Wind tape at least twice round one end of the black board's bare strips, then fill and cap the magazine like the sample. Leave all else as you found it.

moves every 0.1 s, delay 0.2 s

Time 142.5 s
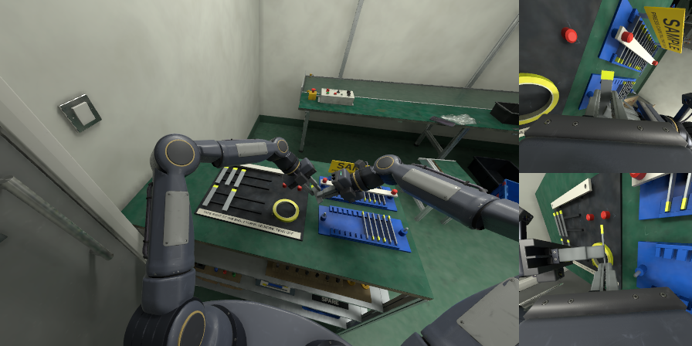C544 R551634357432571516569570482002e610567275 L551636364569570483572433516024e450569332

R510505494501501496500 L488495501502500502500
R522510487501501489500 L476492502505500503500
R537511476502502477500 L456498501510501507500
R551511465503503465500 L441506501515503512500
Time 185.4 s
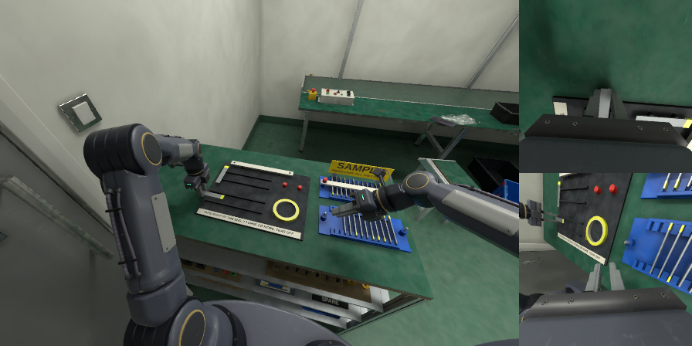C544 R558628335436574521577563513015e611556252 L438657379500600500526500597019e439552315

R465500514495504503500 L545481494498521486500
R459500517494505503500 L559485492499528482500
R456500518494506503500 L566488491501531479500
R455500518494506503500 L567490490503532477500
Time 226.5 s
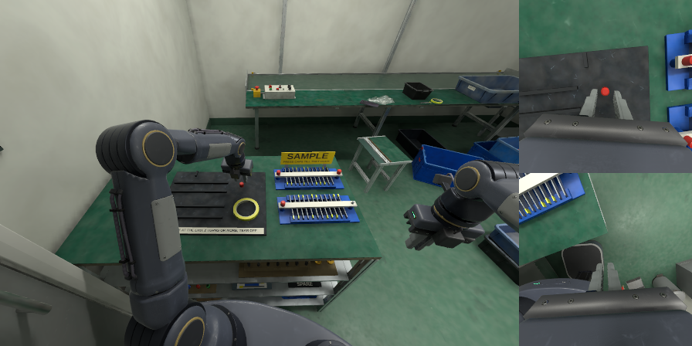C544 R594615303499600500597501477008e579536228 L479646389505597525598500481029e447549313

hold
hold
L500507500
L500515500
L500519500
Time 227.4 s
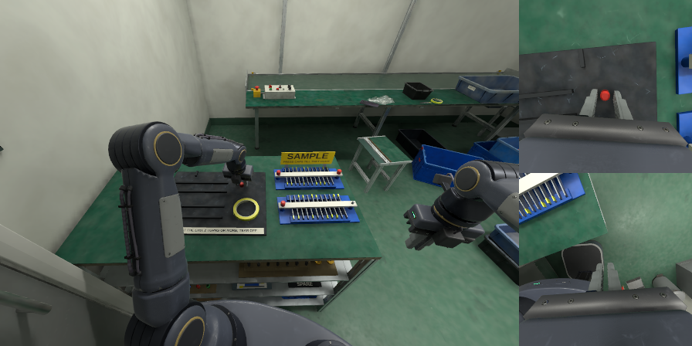C544 R594615303499600500597501477008e579536228 L479654389505597525598500481029e449551316

hold
hold
L499497500
L499487499
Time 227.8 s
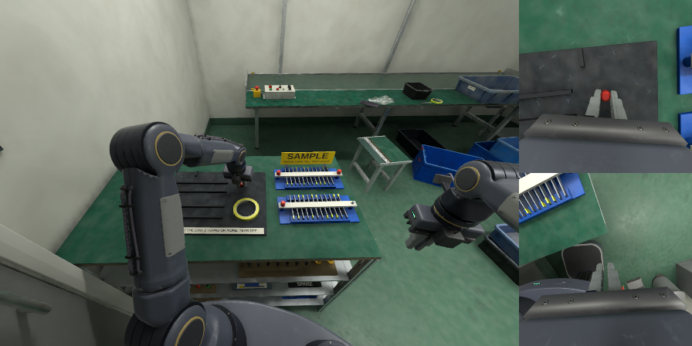C544 R594615303499600500597501477008e579536228 L479654389505597525598500481017e449552316

L501476499e493494492
L512467496500502500500
L524466493500504500500
L542476488499508500500
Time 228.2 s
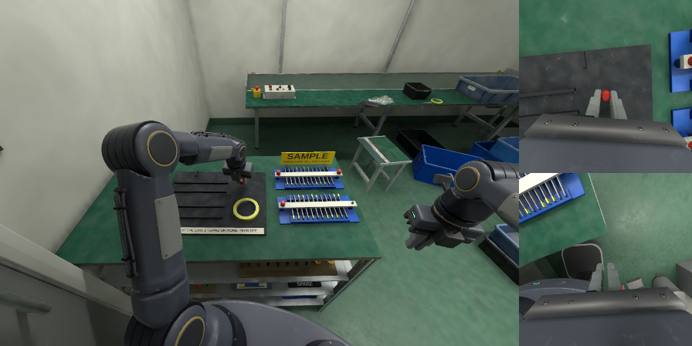C544 R594615303499600500597501477008e579536228 L479650389505597525598500481017e448550314

L554489485499511500500
L561498483499512501500
L563498483500512500500
L562498483500512500500
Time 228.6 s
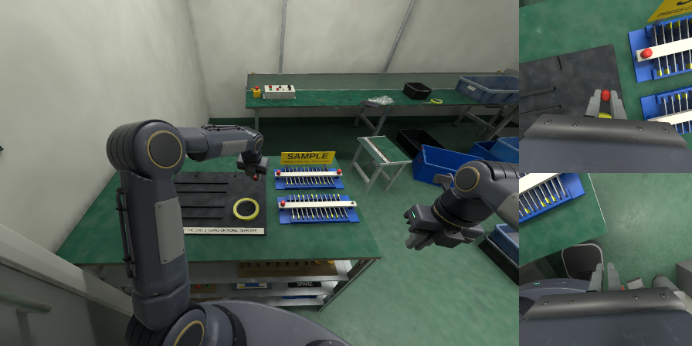C544 R594615303499600500597500477008e579536228 L498640384508597524595500469017e452548312

L560497483500512499500
L562498482500513500500
L562497483500513500500
L561498483500512499500
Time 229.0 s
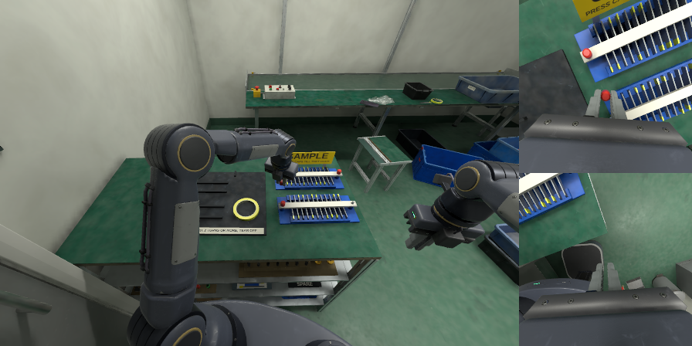C544 R594615303500600500597501477008e579536228 L520639378511597522589500455017e464550314

L562497483500512499500
L562498483500512499500
L562497483500512499500
L561498483501512499500
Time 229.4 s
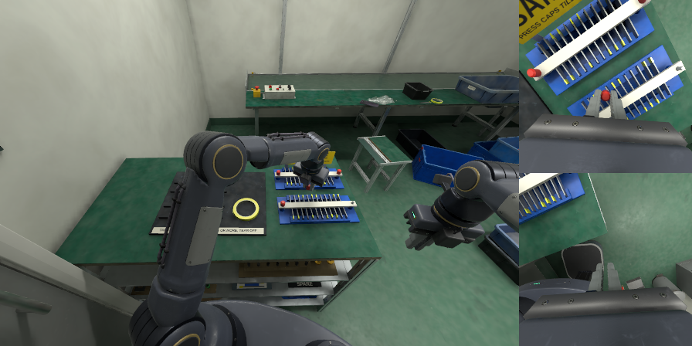C544 R594615303499600500597501477008e579536228 L549638371515597519579500438017e478555316

L561497482501512499500
L557498484501512499500
L551498486501511499500
L535501490501507499500
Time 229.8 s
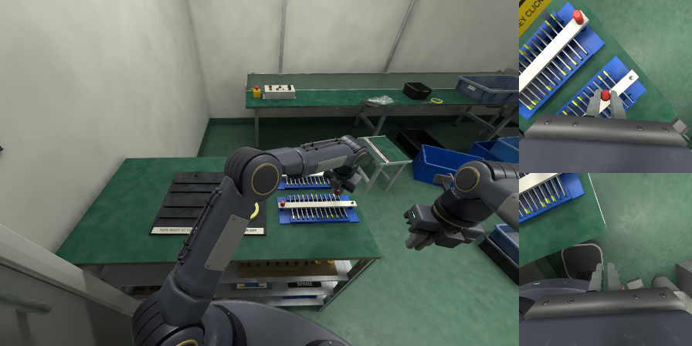C544 R594616303499600500597501477008e579536228 L574638364518597517567500426017e494565316

L519504494501503499500
L507505498500502499500
L501504499
L499503500
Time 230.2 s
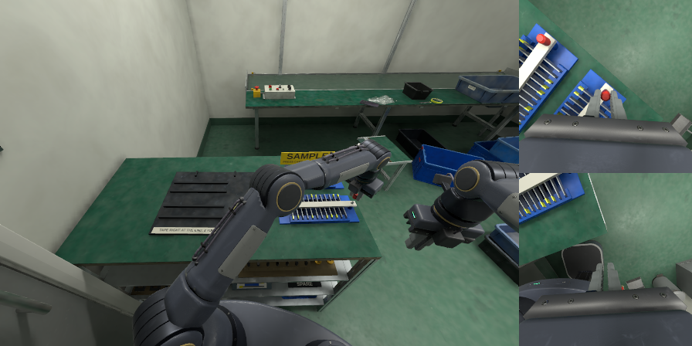C544 R594616303499600500597501477008e579536228 L587639361520597516560500420017e506575314

hold
hold
hold
hold
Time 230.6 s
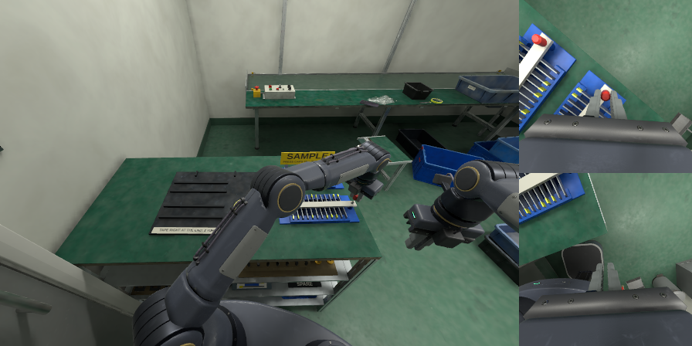C544 R594616303499600500597501477008e579536228 L588640361521597515559500420017e507576314

L498503499
L497508498
L497509499
L498508499
L499507499
L499506499
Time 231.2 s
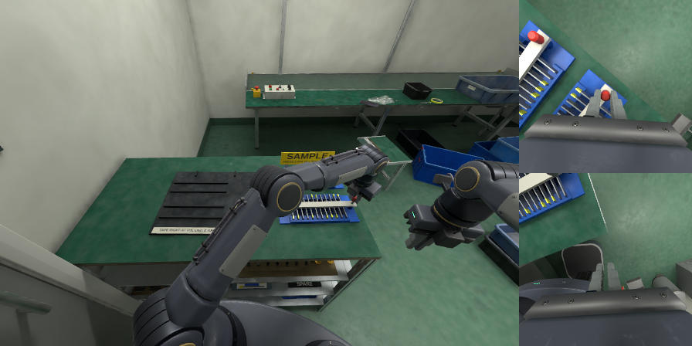C544 R594616303499600500597501477008e579536228 L588643361521597515559500420017e507576315

L498503499
hold
hold
hold
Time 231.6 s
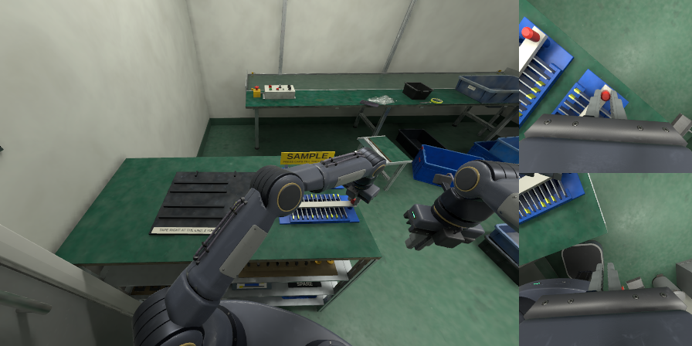C544 R594616303499600500597501477008e579536228 L587646361521597515559500420017e507576315

L499502499
L499505499
L499507499
L498506500
L498509500
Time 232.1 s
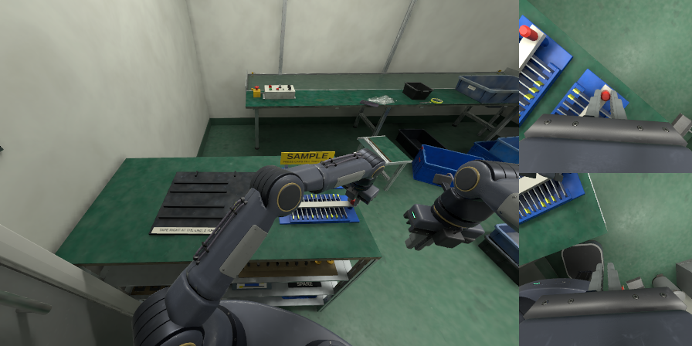C544 R594616303499600500597501477008e579536228 L588647360521597515559500420017e507577315

L498511500
L498512499
L498514499
hold
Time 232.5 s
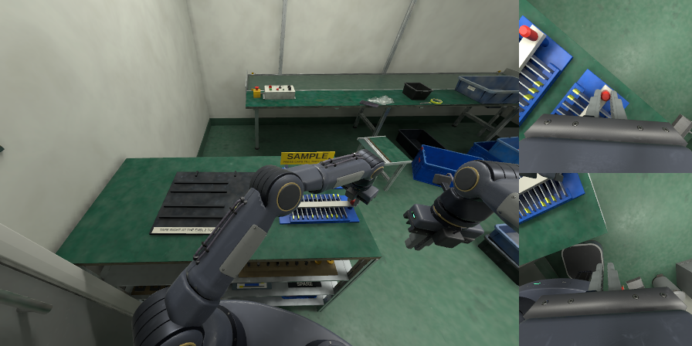C544 R594616303499600500597501477008e580536229 L588647361522596516559499420017e507577316

L498513499
L498507499499500502500
L498502499
L498500499
L498498499
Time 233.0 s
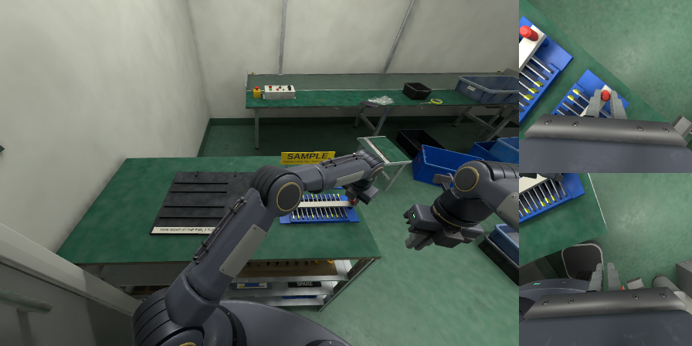C544 R594616303499600500597501477008e579536229 L588647361522596516560500420017e507577316

hold
hold
hold
hold
hold
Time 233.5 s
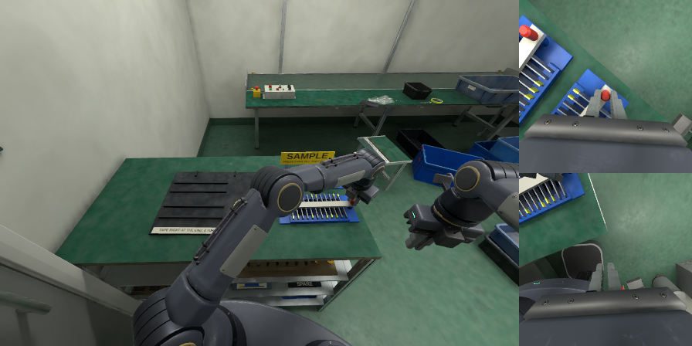C544 R594615303499600500597501477008e579536228 L587647360521597515560500420017e507577315

L499500499
L499501500500500500510
L499501500500500500507
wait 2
L499498499
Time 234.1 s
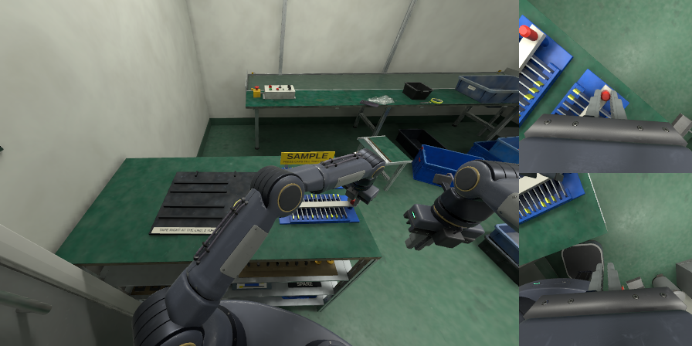C544 R594615303499600500597501477008e579536228 L588647361521597515560500420017e507577315

L499492498
L499486499
L502486501
L504491503500500500476
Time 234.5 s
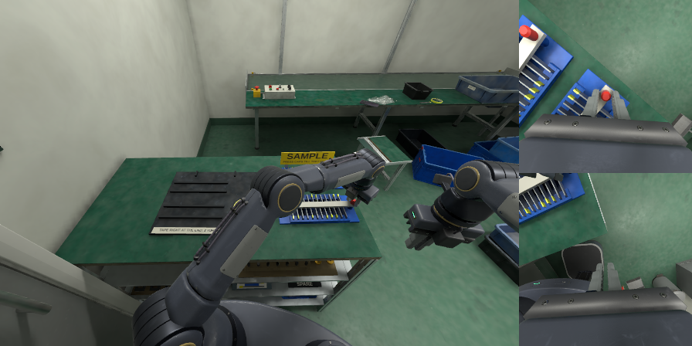C544 R594616303499600500597501477008e579536228 L587646361521597515560500420024e507577315

L504495503
hold
hold
L498499499
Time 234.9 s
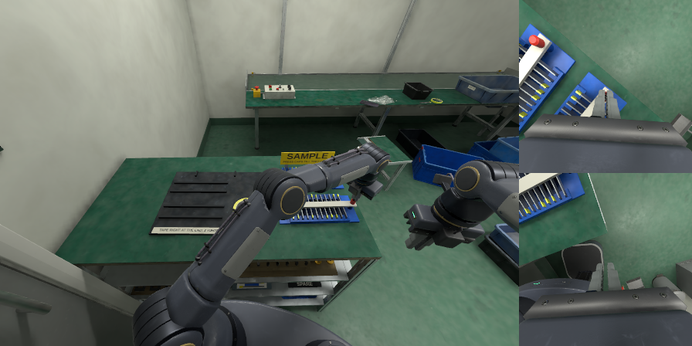C544 R594615303499600500597501477008e579536228 L589642362521597515560500420003e509578314

L498501499
L498503499
L499505500
L499505500
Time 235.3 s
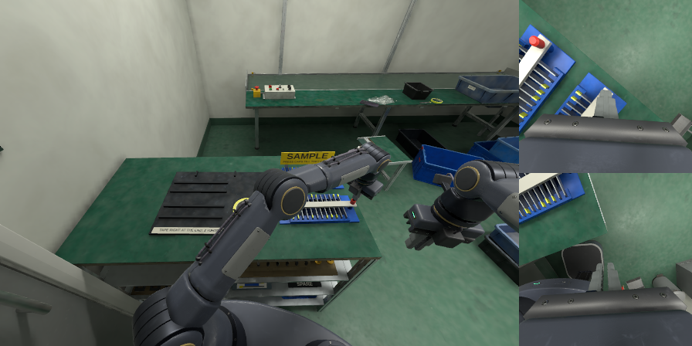C544 R594615303499600500597501477008e579536228 L589642362521597515560500420000e509578314

L499508499
L499510499
L499512499
L498514499
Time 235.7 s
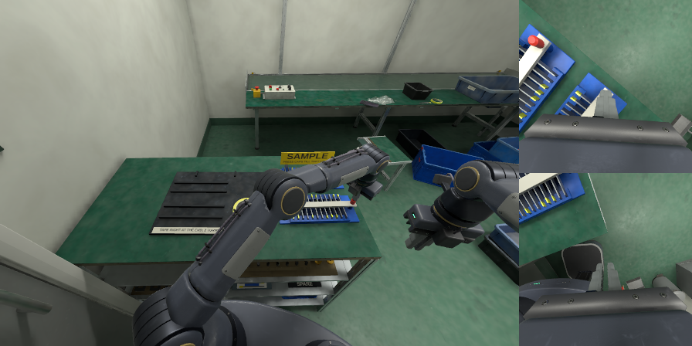C544 R594616303499600500597501477008e579536229 L589643362521597515560500420000e509579315

L498515499
hold
L499516499
L499515499
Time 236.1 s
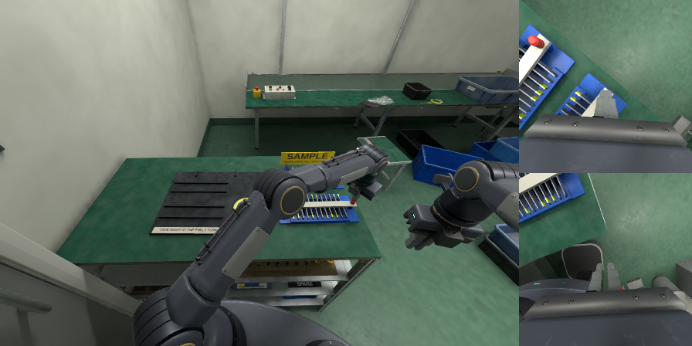C544 R594616303499600500597501477008e580536229 L590643362522596516560500420000e509578315

L498511499
L498506499
L499502500
L499497499500500501524
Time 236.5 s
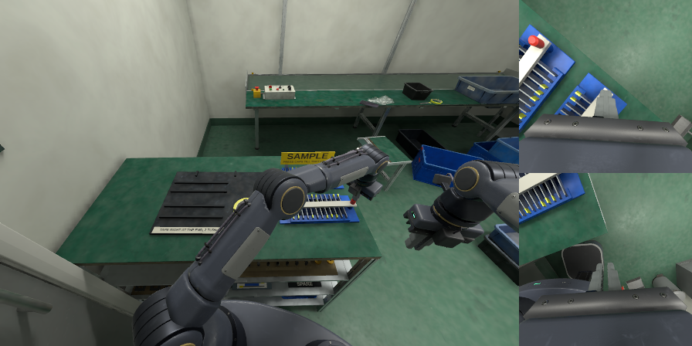C544 R594616303499600500597501477008e580536229 L590643362522596516560500420000e509578315

hold
L499497499
hold
hold
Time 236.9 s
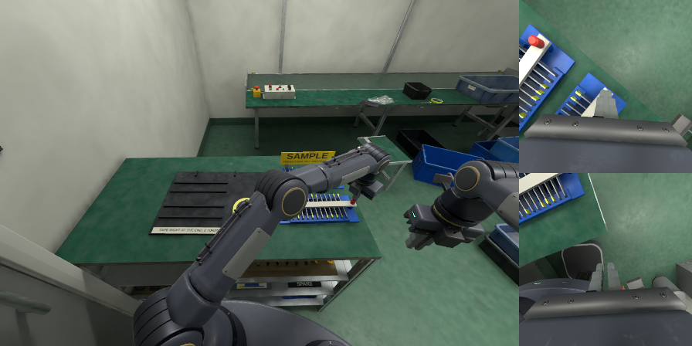C544 R594615303499600500597501477008e579536228 L589642362520597515560500420000e509579314

hold
hold
hold
L498500499
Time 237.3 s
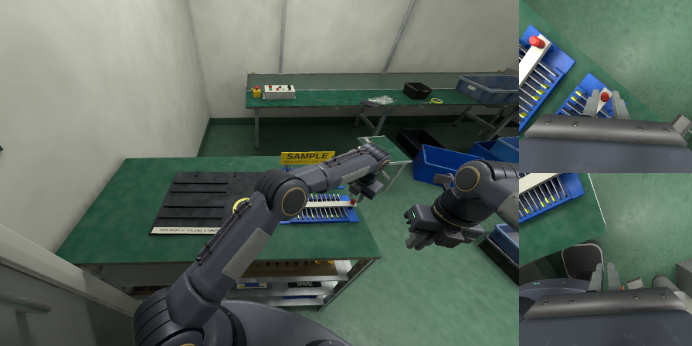C544 R594615303499600500597501477008e579536228 L589642362520597515560500420024e509578314

L496503498
L493506496
L494510496
L497512498500500499476
L499509499
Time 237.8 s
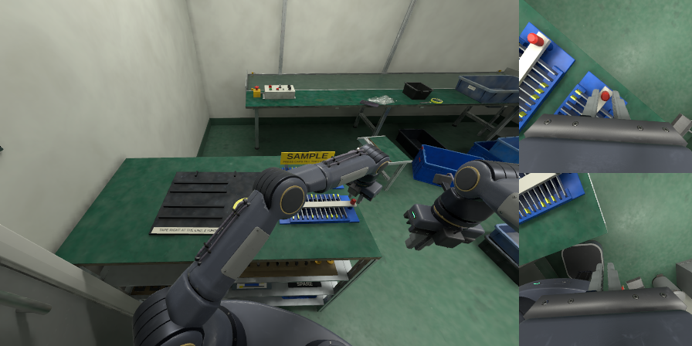C544 R594615303499600500597501477008e579536228 L588643361520597515560500420024e508577314

L499503499500500500500
hold
hold
hold
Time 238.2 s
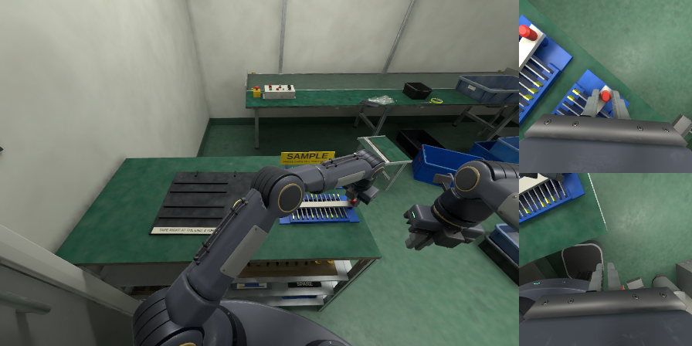C544 R594615303499600500597501477008e579536228 L588647361521597515560500420023e507577315

hold
hold
hold
L499497499
L499496499
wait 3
L499496500
hold
hold
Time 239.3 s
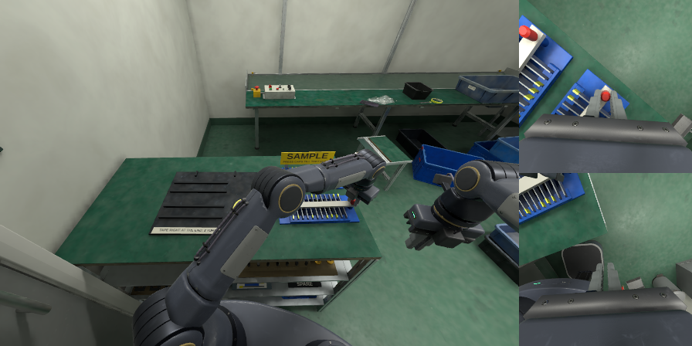C544 R594615303499600500597501477008e579536228 L588647361520597515560500420017e507577315

hold
L499499498
L499501498500500500513
hold
L498499499
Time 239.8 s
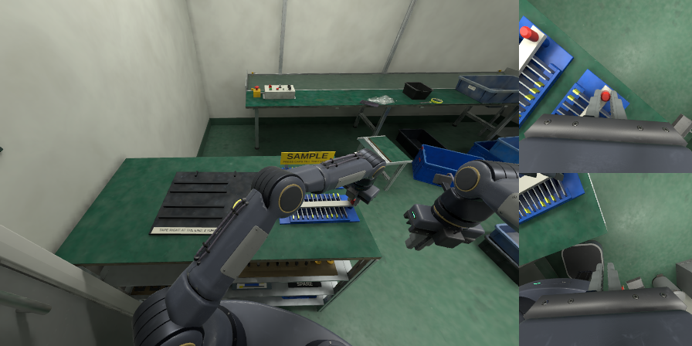C544 R594615303499600500597501477008e579536228 L588647361521597516560500420017e507577315

hold
L498498500
L499487499
L497474498
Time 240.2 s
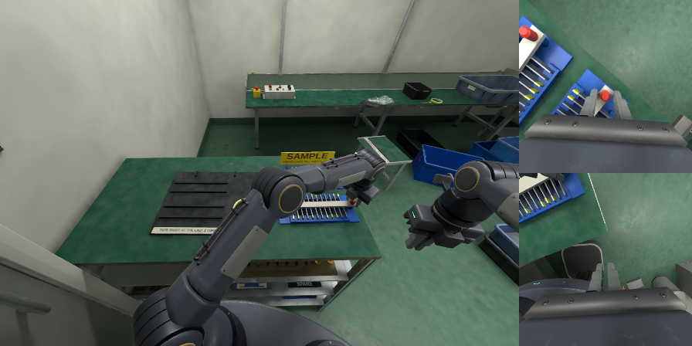C544 R594616303499600500597501477008e579536228 L588647361520597516560500420030e507577315

L486461495e484479499
L473456491
L458457487
L449462483
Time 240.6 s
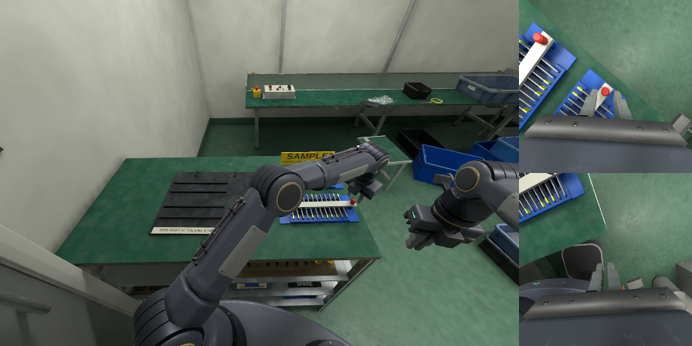C544 R594616303499600500597501477008e579536228 L587640360521597516560500420030e505573314

L445466482
L448470483
L458476486
L469483490
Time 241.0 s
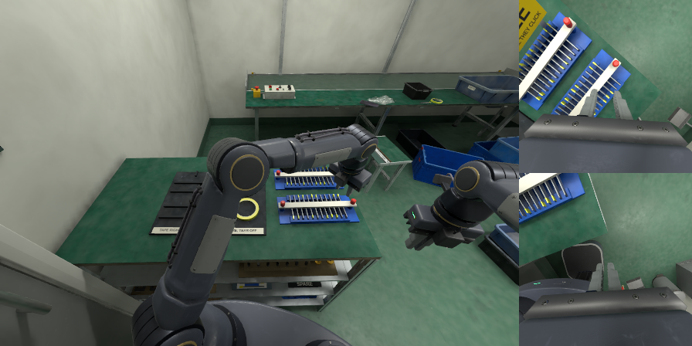C544 R594616303499600500597501477008e579536228 L570624355521597516560500420030e485554310

L484491494
hold
hold
hold
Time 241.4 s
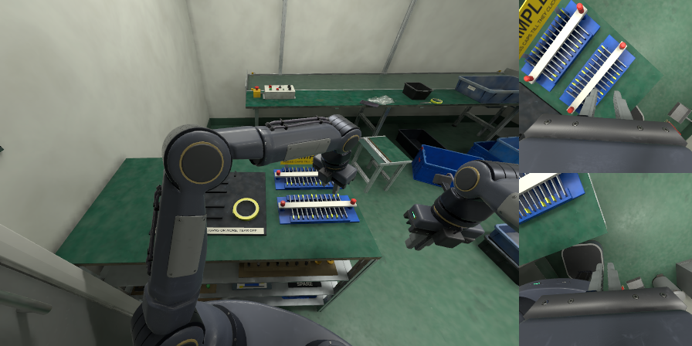C544 R594616303499600500597501477008e579536228 L555615350521596516560500420030e473546306

R499499499500500499540 L498499499500500500540
R499499499500500499540 L498499499500500500540
R498499499500500500540 L499499499500500500540
R499499499500500500540 L499500499500500500540
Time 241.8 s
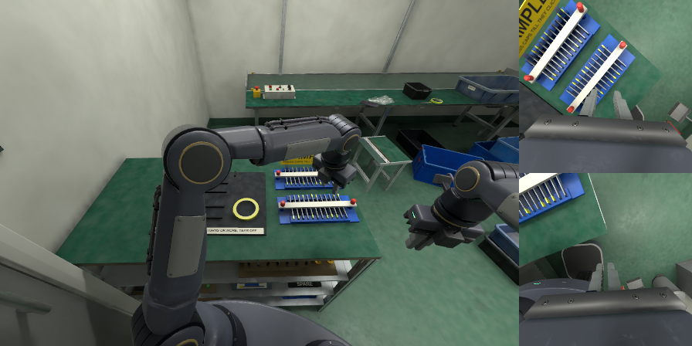C544 R594616303500600500597500477008e579536228 L555615350520597515560500420030e473546306

R499499499500500500540 L499500499500500500540
R499499499500500500540 L499499500500500499540
R499499500500500500540 L499499500500500499540
R499499500500500500540
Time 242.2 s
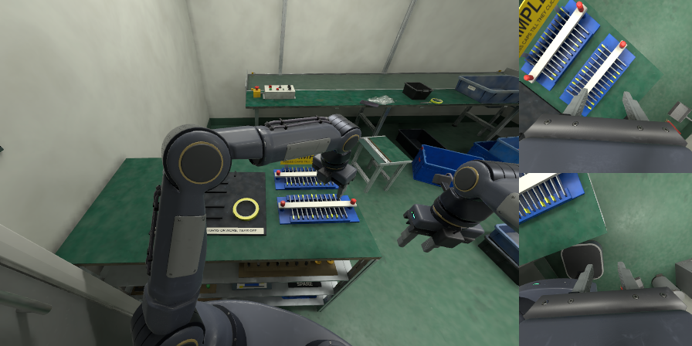C544 R594616303500600500597500477045e579536228 L554615350520597515560500420065e473546306

R499499499500500500529
hold
hold
hold
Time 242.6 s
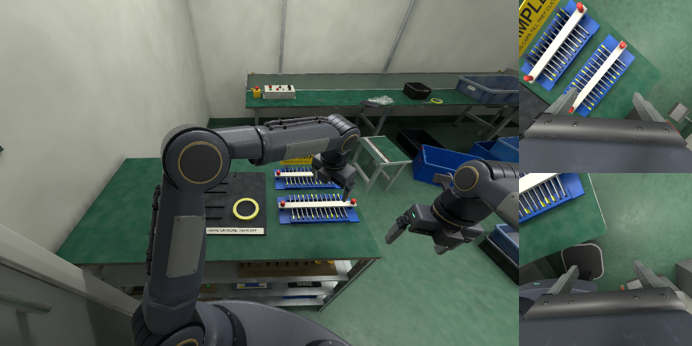C544 R594615303500600500597500477109e579536228 L555615350521597515560500420110e473546306

hold
hold
hold
hold
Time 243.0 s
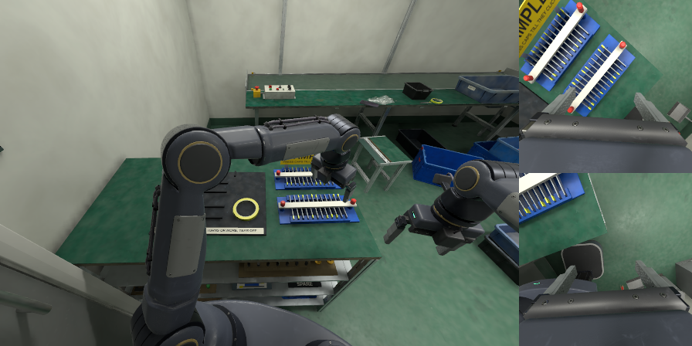C544 R594615303500600500597500477110e579536228 L555615350521597515560500420110e473546306

hold
hold
hold
hold
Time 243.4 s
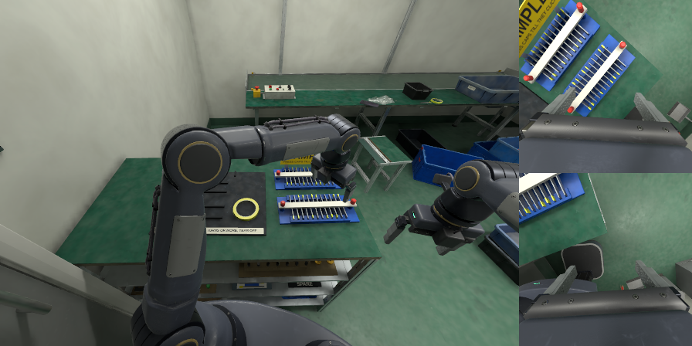C544 R594615303500600500597500477110e579536228 L555615350521597515560500420110e473546306

done
